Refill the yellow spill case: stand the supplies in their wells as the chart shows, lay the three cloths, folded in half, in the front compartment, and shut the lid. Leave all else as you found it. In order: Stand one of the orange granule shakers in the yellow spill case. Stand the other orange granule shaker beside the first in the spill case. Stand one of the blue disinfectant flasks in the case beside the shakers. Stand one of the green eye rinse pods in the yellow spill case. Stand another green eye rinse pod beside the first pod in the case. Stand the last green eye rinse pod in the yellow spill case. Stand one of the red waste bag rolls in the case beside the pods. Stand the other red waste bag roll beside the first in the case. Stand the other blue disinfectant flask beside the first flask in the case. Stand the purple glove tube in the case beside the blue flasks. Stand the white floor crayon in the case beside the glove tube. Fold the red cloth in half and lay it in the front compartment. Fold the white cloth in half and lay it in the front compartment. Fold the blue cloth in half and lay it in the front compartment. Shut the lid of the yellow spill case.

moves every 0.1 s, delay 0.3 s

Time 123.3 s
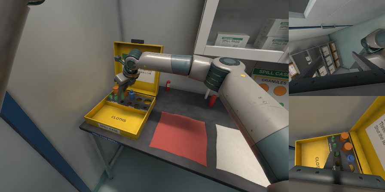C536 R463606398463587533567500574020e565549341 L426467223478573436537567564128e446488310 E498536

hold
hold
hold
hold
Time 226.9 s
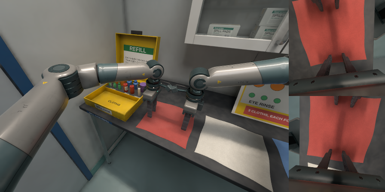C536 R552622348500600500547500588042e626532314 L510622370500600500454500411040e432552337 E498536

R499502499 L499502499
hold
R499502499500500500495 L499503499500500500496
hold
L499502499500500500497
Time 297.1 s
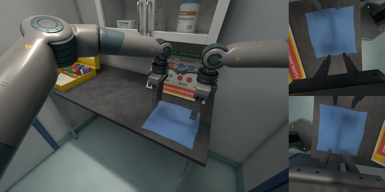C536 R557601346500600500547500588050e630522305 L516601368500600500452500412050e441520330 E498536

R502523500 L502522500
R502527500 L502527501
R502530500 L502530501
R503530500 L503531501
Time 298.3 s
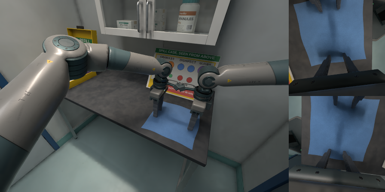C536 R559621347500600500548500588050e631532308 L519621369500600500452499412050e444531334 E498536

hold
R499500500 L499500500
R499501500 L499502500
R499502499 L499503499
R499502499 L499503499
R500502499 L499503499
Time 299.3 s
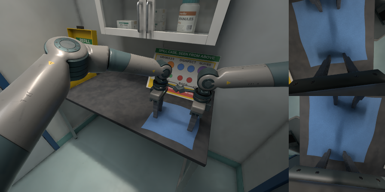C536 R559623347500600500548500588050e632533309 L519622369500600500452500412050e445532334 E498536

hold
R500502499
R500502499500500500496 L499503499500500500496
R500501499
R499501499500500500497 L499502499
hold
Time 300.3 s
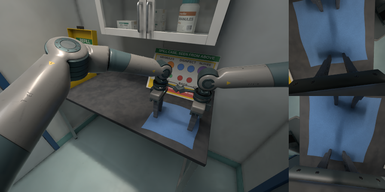C536 R559622347500600500548500588042e632533309 L519622370500600500452500412042e445532334 E498536

R500501499500500500496 L499502499500500500496
hold
R499502499500500500497 L499502499500500499497
hold
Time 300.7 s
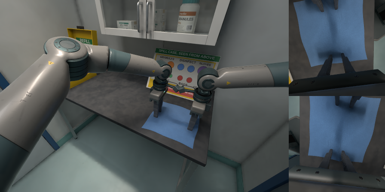C536 R559622347500600500548500588038e632533309 L519622369500600500452500412038e445532334 E498536

R499501499500500500497 L499502499500500500497
hold
R500502499500500500496 L499502500500500500496
hold
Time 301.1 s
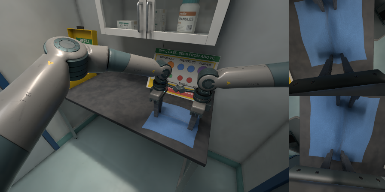C536 R559623347500600500548500588029e632533309 L519622369500600500452500412029e444532334 E498536

R500501499500500500497 L499502500500500500497
hold
R500502499500500500497 L499503499500500500497
hold
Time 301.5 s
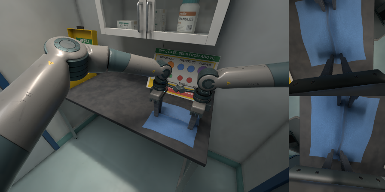C536 R559622347500600500548500588026e632533309 L519622369500600500452500412026e444532334 E498536

R499501499500500499496 L499502499500500500496
hold
L499502499500500500497
R500502500
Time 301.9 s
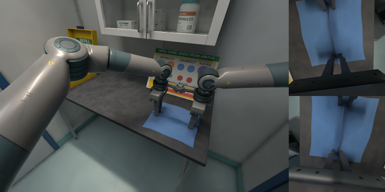C536 R559623347500600500548500588021e632533309 L519622369500600500452500412021e445532334 E498536

R500502500500500500495 L499502499500500499497
hold
R500501499500500500496 L499502499500500500496
L499503499
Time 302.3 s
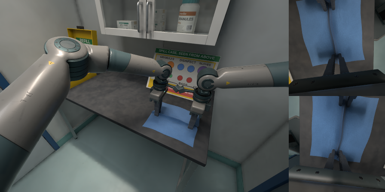C536 R559622347500600500548500588013e631533309 L519622369500600500452500412013e445532334 E498536

R499502499500500500497 L499503499500500500497
L499502499
R499502499500500500497 L499502499500500500497
hold
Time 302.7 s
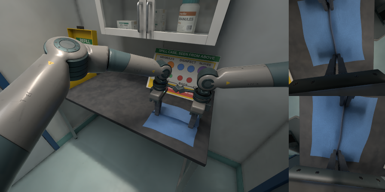C536 R559622347500600500548500588003e631533309 L519622369500600500452500412003e445532334 E498536

R500501499
hold
hold
L499503499
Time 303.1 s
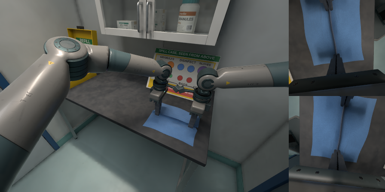C536 R559622347500600500548500588002e631533309 L519622369500600501452500412002e445531334 E498536

R500502499
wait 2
R500500499 L499500499
R500497499 L499498499
R500493499 L499494499
R500488499 L499489499
R499483498 L499483499
R499480498 L499479499
R499476499 L499476499
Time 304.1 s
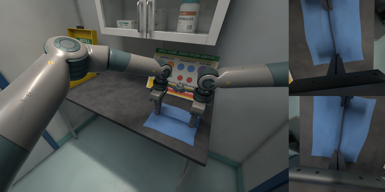C536 R559622347500600500548500588002e632533308 L519622369500600500452500412002e444531334 E498536

R499473499 L499474500
R500470499 L499470499499500500500
R500467499e500485494 L499466499
R499462498e498482494 L498462499
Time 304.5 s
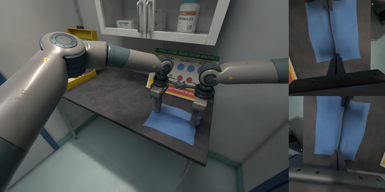C536 R559616347500600500548500588002e632530307 L519616369500600500452500412002e444527333 E498536

R498459498e497481494 L497460499
R495457497e495482496 L495458498
R493457497e493481497 L492457497
R490458496e491480498 L489459496
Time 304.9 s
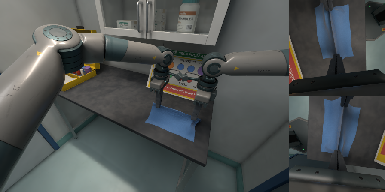C536 R559607347500600500548500588002e632526305 L519607369500600499452500412002e444524331 E498536

R487461496e488479500 L486460496
R481466496 L480465497
R475471497 L475471497
R468478497 L468479498
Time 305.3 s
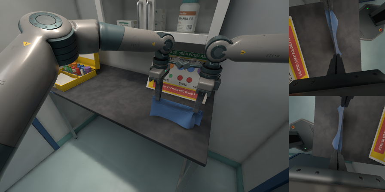C536 R557592346500600500548500588002e630518303 L517592369500600499452500412002e441515328 E498536

R463484498 L463484499
R459488498 L459488499
R457491499 L456491499
R456492499e464487518 L455492499
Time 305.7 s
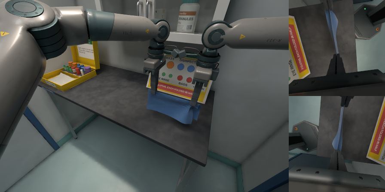C536 R551584346500600500548500588002e625514305 L510584368500600500452500412002e436512326 E498536

R455493499e463487517 L455493500
R455493499500501501500e462487516 L455493500500501500500
R455493499 L455493500
R455493499 L455493500
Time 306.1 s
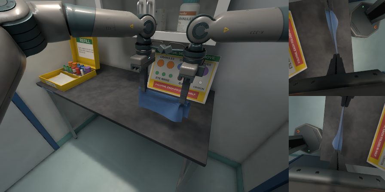C536 R537581346500600500548500588002e612508312 L496581368500600499452500412002e422510324 E498536

R455494499 L455494500
R456495501 L455494501
R456495502 L455495503
R456496504 L455496504
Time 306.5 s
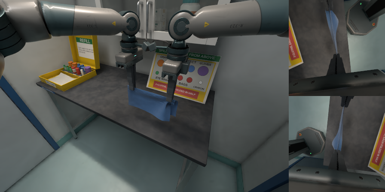C536 R523579346500600500549500587002e601505316 L483579369501600499451500413002e410510321 E498536

R456497505 L456498506
R457499506e456498512 L456498507
R457500507 L456499508
R457500508 L456499509
